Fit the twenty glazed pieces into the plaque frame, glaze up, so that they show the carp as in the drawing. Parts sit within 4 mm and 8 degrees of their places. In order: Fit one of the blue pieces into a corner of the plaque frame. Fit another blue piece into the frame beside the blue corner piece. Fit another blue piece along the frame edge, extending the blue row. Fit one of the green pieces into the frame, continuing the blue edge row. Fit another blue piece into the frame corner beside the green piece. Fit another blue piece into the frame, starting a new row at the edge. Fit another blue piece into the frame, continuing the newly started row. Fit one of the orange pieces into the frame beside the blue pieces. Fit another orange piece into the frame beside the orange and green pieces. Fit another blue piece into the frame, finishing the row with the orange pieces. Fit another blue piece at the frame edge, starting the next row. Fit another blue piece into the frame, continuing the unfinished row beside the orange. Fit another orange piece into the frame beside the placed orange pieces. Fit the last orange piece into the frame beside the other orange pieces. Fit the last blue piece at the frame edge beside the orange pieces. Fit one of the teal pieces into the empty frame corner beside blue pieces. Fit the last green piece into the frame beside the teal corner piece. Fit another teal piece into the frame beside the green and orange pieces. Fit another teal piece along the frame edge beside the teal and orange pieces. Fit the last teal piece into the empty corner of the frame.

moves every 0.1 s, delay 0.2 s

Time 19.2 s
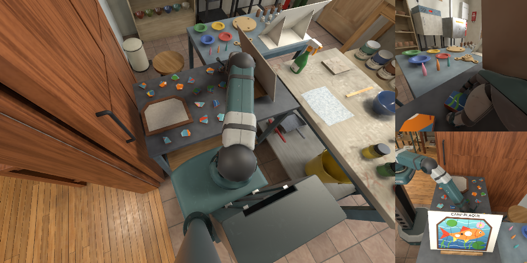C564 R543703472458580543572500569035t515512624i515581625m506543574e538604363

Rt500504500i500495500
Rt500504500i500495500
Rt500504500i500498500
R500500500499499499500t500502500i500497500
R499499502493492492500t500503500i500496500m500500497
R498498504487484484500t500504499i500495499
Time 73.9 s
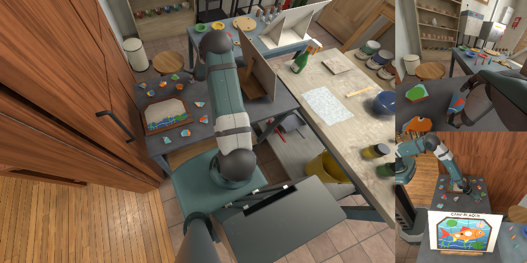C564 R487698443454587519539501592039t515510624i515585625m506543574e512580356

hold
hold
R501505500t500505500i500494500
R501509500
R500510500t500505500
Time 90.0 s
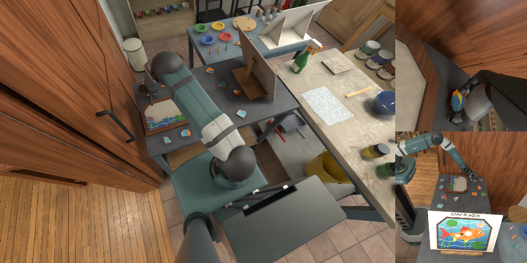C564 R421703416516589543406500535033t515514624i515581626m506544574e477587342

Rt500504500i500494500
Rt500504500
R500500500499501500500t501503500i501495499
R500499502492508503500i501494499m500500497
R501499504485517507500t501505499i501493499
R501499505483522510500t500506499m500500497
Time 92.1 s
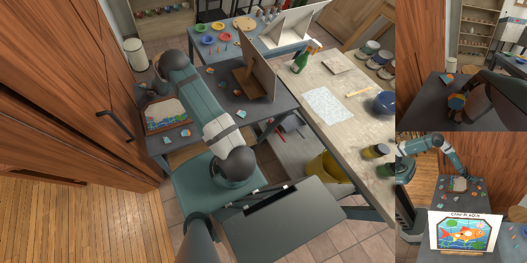C564 R423703417442581504506500600026t515518624i515573626m506544569e481589347

hold
R500500500500500500500t500504500i500497500
R500498500t500501500i500499500
R500492500t500499500i500501500
R499487500500498498500t500497500i500503500
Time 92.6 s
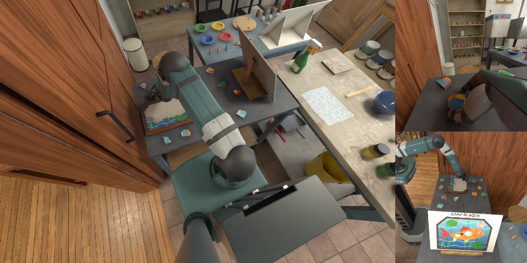C564 R423703417432573510514500599026t516517624i515573625m506544568e481590347

R497487501499491486500t500495500i500505500
R496491502499483475500t500489500i500514500m500500503
R495493503501477471500t499492500i500512500m500500504
R495496502503473472500m500500505
R496497500505471474500
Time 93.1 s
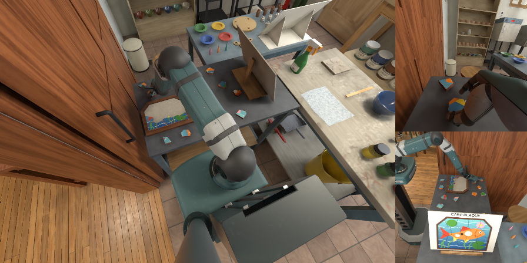C564 R423699417447585501501499600035t516512624i515579626m506544568e482585345

R496498499507470476500m500500502
R496498499510469478500
R497499498512469480500m500500501
R497500497514469482500
R497501496516469484500
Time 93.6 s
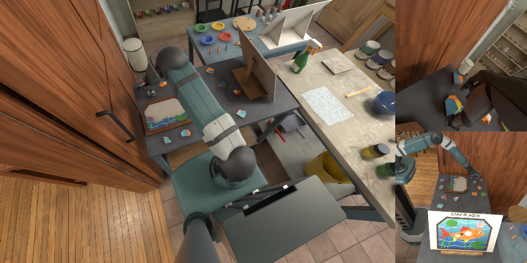C564 R422698417494600497449499586044t515506624i515587626m506543573e480585344

R499502495519470486500
R500502495522471487500
R500503495525473489500
R501505495525476490500
R501504496516486494500
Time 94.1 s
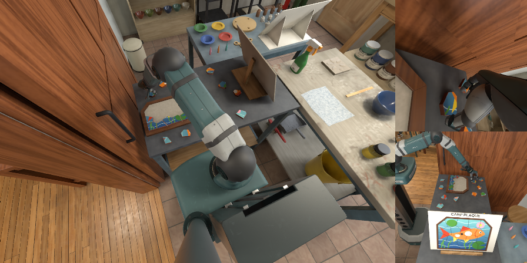C564 R422698417516593534410499544044t515506624i515587626m506544574e478584342

R501501499506495498500
hold
hold
R500505500501500500500t500506500i500496500
R501509500502499500500
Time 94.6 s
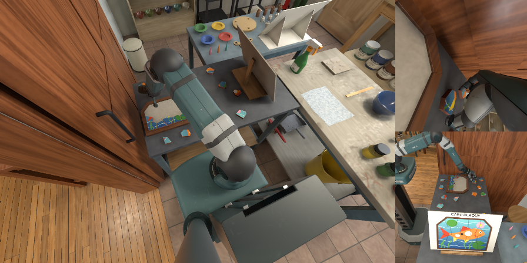C564 R422699416513579559402500521044t515506624i515587626m506544574e477584341

R501510500502499499500i500496500
R501509500502499499500t500504500i500496500
R500506499t500504500i500496500
Ri500495500
R500500500500500500500t500503500i500495500
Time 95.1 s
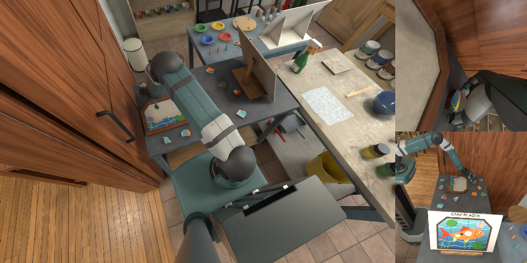C564 R423703416513578562402500520036t515512624i515583626m506544574e476587342

R500500501499501501500t500499500i500499500
R500499502491507503500t501503500i501496500m500500499
R500498503482514505500m500500497
R499497504479518507500t501505500
R500497505480520508500t500505500i500496500m500500497
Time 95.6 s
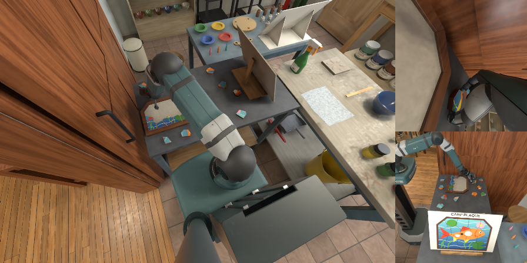C564 R422703417513581557403499524033t515514624i515579626m506544574e476587343

R500498504482521509500m500500497
R500499504484522510500
R501499503486522511500m500500498
R502499503487523511500
R503499503488523512500
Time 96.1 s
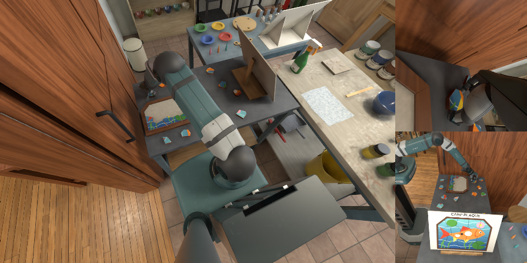C564 R422703417514597519419500558031t515515624i515579626m506544569e478588344

R503500503490523513500
R503500502491523514500
R504500501492523515500
R504500501493523516500
R504500501495521516500
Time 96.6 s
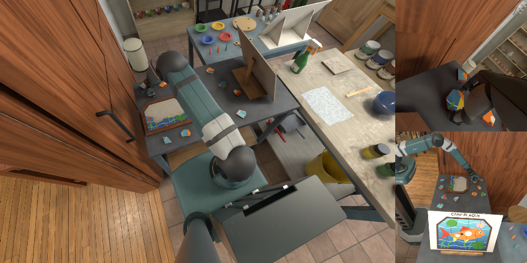C564 R423703418493600496451500587031t515515624i515578626m506544568e480588346

R503500500497513510500
R501500500t501505499i500495499
hold
hold
R500491500t501506500i501494500
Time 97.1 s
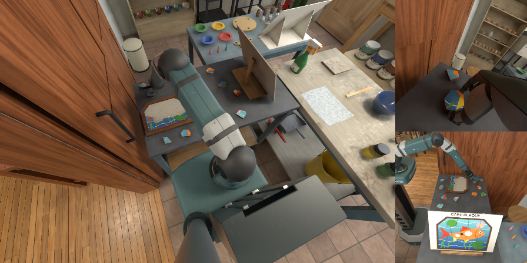C564 R423703418470595493479500598030t515516624i515578626m506544568e481587346

R501482497t500507499i501493499m500500498
R507478482498499499500
R512479465496498497500t500507499m500501498
R515485455495497496500m500501498
R517493451494497496500
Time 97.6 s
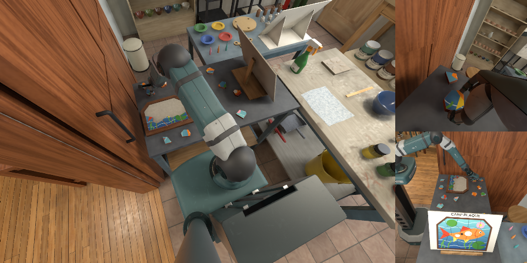C564 R425697414471595492478501598029t515516624i515577625m506544567e482581344

R517498449494497495500
R517499448494496495500
R517500448494496495500
R516502449494496495500
R512503458495496496500
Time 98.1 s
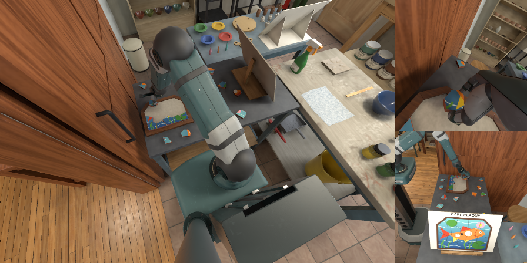C564 R433693391478596483474511596030t515516624i515577625m506545565e485565334

R509504470496497496500
R505503483
R501501494
hold
hold
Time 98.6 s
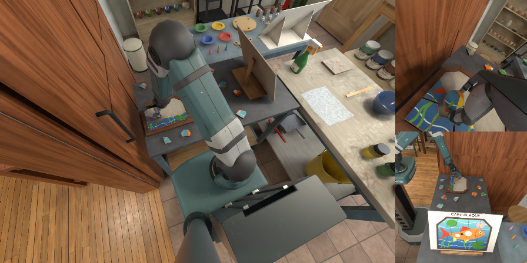C564 R441694370486596474469521593030t515516624i515577625m506545565e485559329

R499502500499500500500
R499504499
R499506499
R500506500
R500506500
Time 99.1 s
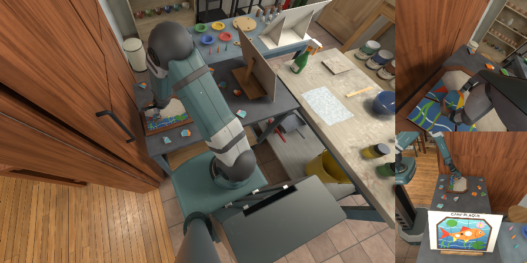C564 R440695369486595473469522593030t515516624i515577625m506545565e484560329

R500505499
R500503499
R500502498
R500502498
R500501498
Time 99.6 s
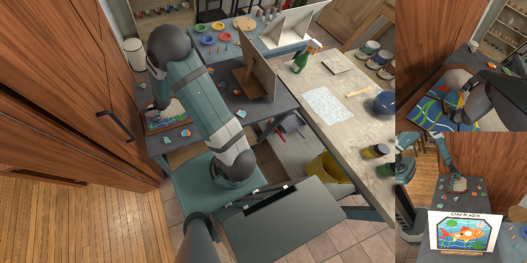C564 R440698369486595473469522593030t515516624i515577625m506545565e483562330

hold
hold
hold
Rt500504500i500496500
Rt501500500i500500501
Rt500498500i500502500
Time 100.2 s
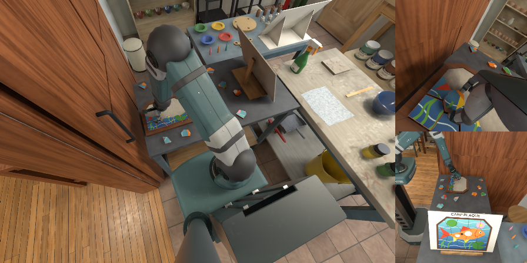C564 R440698368486595473469522593030t515516624i515577625m506545565e483562330

Rt500496500i500504500
Rt500494500i500506499m500499502
Rm500499505
Rm500499507
Rm500500506
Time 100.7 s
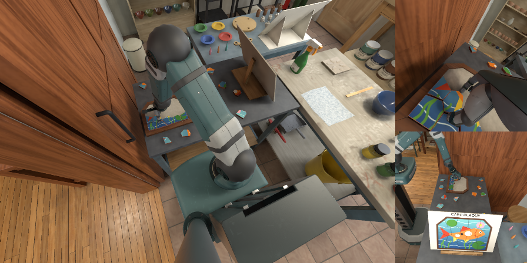C564 R440698368486595473469522593037t515511624i515583625m506544566e483562330

Rm500500504
hold
Rm500500501
Rm500500501
hold
R500495501
R501486503500501501500
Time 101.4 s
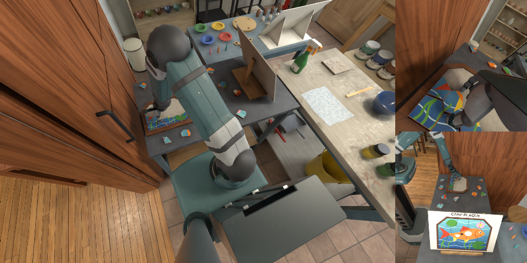C564 R440698368486595473469522593040t515509624i515585625m506543574e483562330

R501482515501505503500
R501485533502511505500
R501491545502514507500
R502496549503515508500
R502499549504514509500
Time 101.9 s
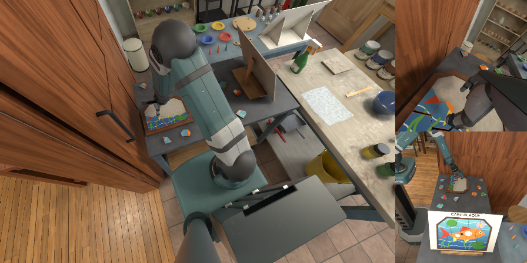C564 R440692378478595477478519596040t515509624i515585625m506543574e486559330

R503500549505514510500
R503501549505514510500
R503501549505514510500
R503501549506513511500
R503502549507513512500
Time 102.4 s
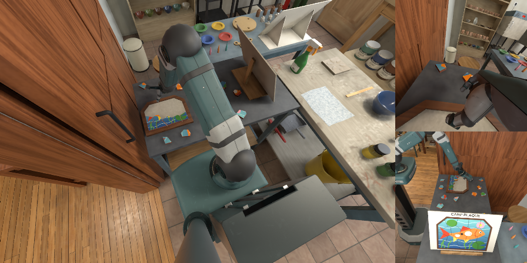C564 R440691405458590491502510599040t515509624i515585625m506543574e489567339

R503506549507512512500
R503511547507511512500
R503515538507509511500
R503518525505506508500
R502515513503503504500
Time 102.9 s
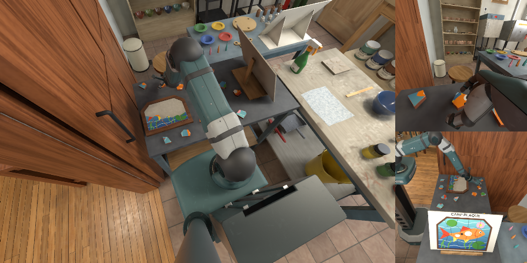C564 R439693429441580510521503598040t515509624i515585625m506543574e491581349

R502508505
R502502501501501501500
hold
hold
R501504501t500505500i500494500
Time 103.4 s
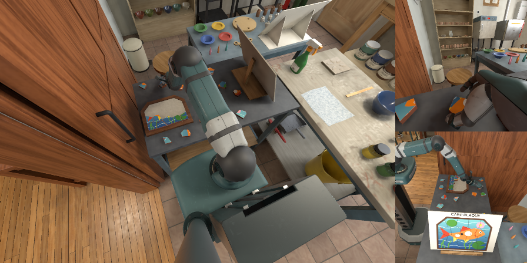C564 R440699436436574518527500596040t515509624i515585625m506543574e491590353

R501508500
R500510500i500494500
R500510500t500504500i500495500
R500506500i500495500
Rt500503500i500495500
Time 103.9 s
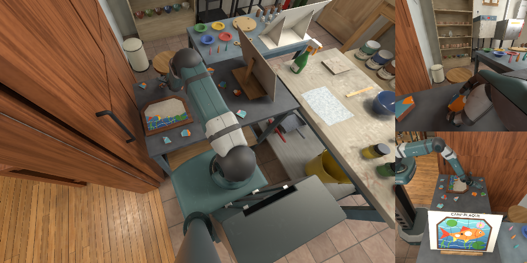C564 R440702436436574518527500596032t515513624i515579625m506543574e491592353

Rt500504500i500496500
R500500500500499499500t500502500i501498500
R499499501498493490500t500503500i501497500m500500497
R497498502496486480500t500504500i501496500
R496497502496481476500m500500497
R496497502498479476500m500500497
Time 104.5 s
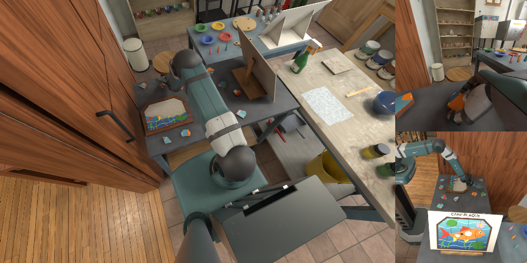C564 R440703436440579515523499597029t515516624i515575625m506543574e490593353

R496498501500478478500t500504500
R495498501502476479500t500505499i500496499m500500498
R495498500504475480500
R496499499505475482500
R497500499506475483500
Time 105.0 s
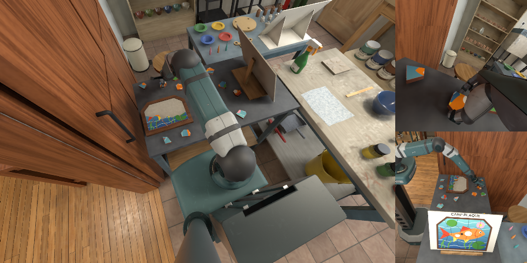C564 R439703436477597496483499598027t515517625i516574625m506544569e489593353

R497500498508475484500
R497500497510475485500
R497500497512474485500
R497501496514475486500
R498502496515476487500
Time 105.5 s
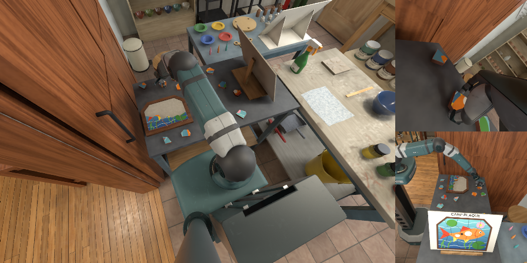C564 R439703436509599507439500579026t515517624i515574625m506543569e487594352

R499501496517477488500
R499501496517480489500
R500501497511488493500
hold
R500500500501499500500
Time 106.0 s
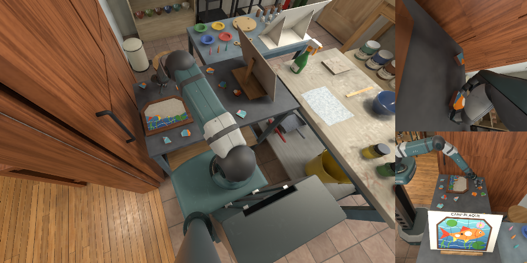C564 R438703435522588543411500546026t515518624i515574625m506543569e485592350

hold
hold
R500499500t501502500i500497500
R500498500t500501500i500499500
R500492500t500499500i500501500
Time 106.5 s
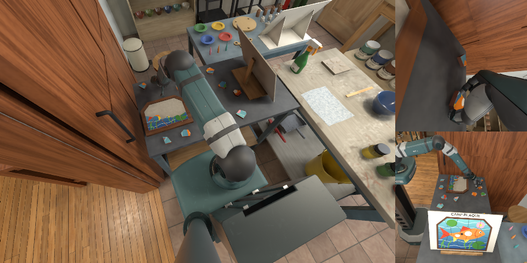C564 R438703435522585547409500542026t515518624i515574625m506543569e485592350

R501487500498502501500t500497500i500503500
R501488503491510505500t500495500i500505500
R501491506483519510500t500493500i500508500m500500503
R501495507481525513500i500507500m500500504
R502497506482528515500m500500504
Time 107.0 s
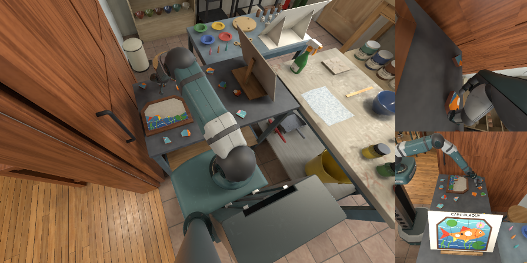C564 R438699436521589541412499548030t516515624i515577625m506543569e486589350

R503498505484529517500m500500503
R504498505487530518500i500501500
R504500504489530519500
R505501503491530519500
R506501503494529521500
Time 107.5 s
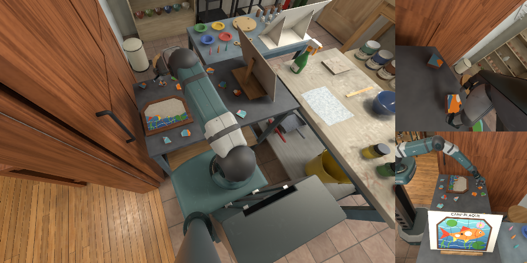C564 R439698437503600503448499585039t516510624i515583625m506543574e488591352

R505501502496529523500
R505503500498527524500
R505503500500524524500
R504502500501515516500
hold
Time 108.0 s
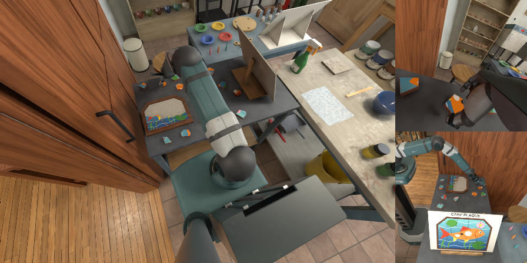C564 R440698438462593500500500600039t516510624i515584625m506543574e491589352

hold
hold
R500504501t500506500i500494500
R500509501500499499500
R500510501
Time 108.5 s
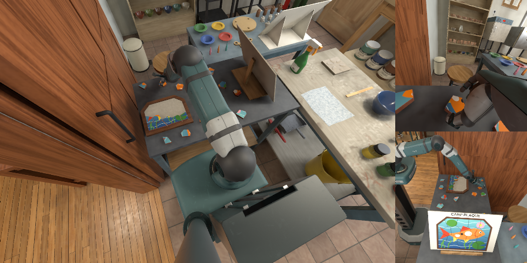C564 R440699438450586507514500599039t516510624i515584625m506543574e491589353

R500509501499499499500t500504500i500495500
R500505501i500495500
Rt500503500
Rt500499500i500496500
R500500500500498498500t500502500i500498500
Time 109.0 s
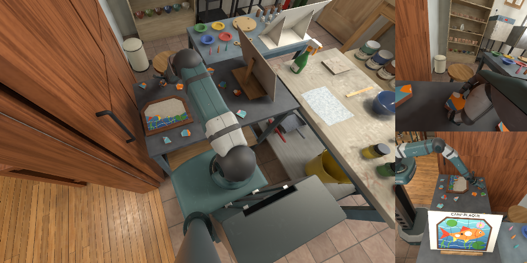C564 R440703439452587506513500599029t516516624i515576625m506543574e491593354

R499500501500492491500t500503500i500497500m500500498
R497499501500484484500t500505500m500500497
R496499501500480481500i501497500m500500497
R496499501501478481500t499505500i500496500m500500497
R496499500503477482500i500495499
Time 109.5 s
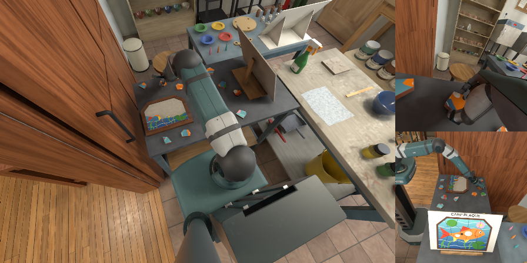C564 R440703439463593501500499600027t516517624i515574625m506543572e490594354

R496499499505477483500i500495499m500500498
R496500499506476484500
R496500498507476485500
R497500498509477486500
R497500498509478487500
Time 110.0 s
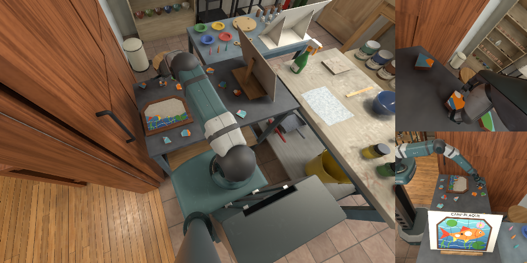C564 R439703439497600499458500591026t515517625i515574625m506543569e488596353

R498500498506487492500
hold
R500500500500499500500
hold
R500500500500500500500
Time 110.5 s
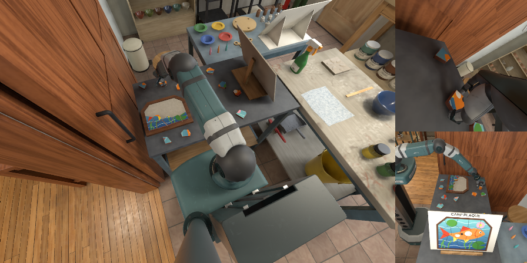C564 R439703439513598512433500574026t515517625i515574625m506543569e487596352

R500499500
R500492500
R501485497
R502479486498500500500
R503478473496500499500
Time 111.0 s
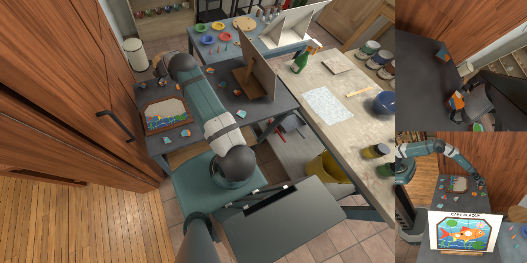C564 R439702439513598512433500574026t515517625i515574625m506543569e487595352

R505484462495500499500
R506492456494500499500
R506496454493500498500
R506498453493499498500
R506500452494499498500t501505499
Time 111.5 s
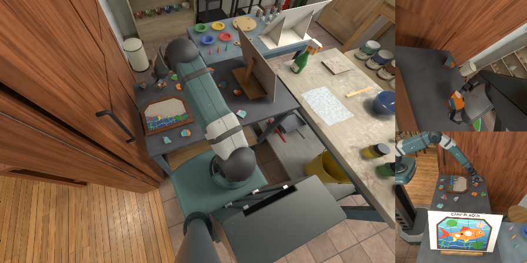C564 R441693423514599506433505574026t515517625i515574625m506543569e488578346

R505500452494499498500
R505500453493499498500
R505501453493499498500
R505502453494499498500
R505502456494499498500
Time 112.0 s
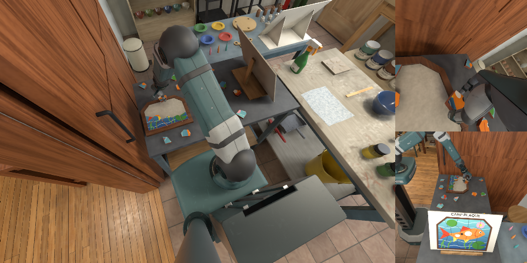C564 R444693397517598496432515572026t515517624i515574625m506543569e487566337

R504502464495498498500
R502503474
R501503486498499499500
R500501495
hold
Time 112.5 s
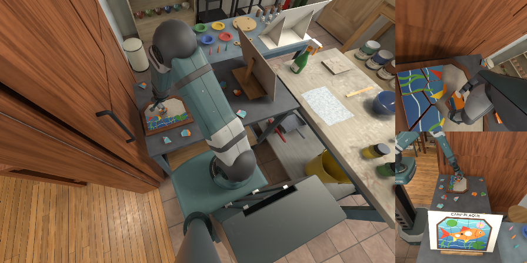C564 R447694376520597489431523568026t515517624i515574625m506543569e486560331

hold
R500502499501500501500
R500505498
R500506499501499501500
R500507500
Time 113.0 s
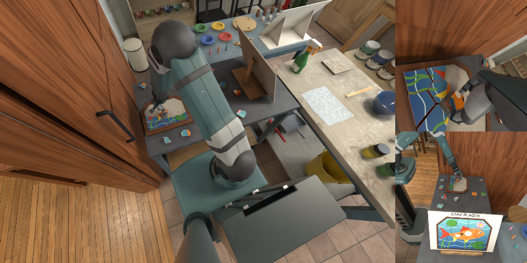C564 R447695375521597488431523568026t515517624i515574625m506543569e486560330

R500506499
R500504499
R500502499
R500502499
hold
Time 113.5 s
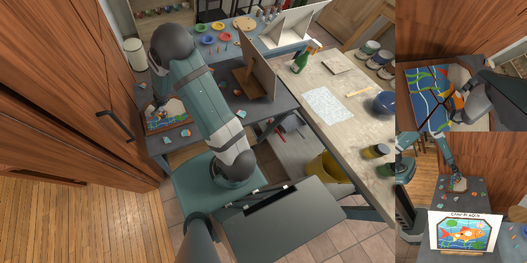C564 R447698374520597489430522568026t515517624i515574625m506543569e485562331

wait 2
Rt500502500i500498500
Rt500501500i500499500
Rt500498500i500502500
Rt500496500i500504500
Rt500494500i500507500m500500501
Rt500496500m500500503
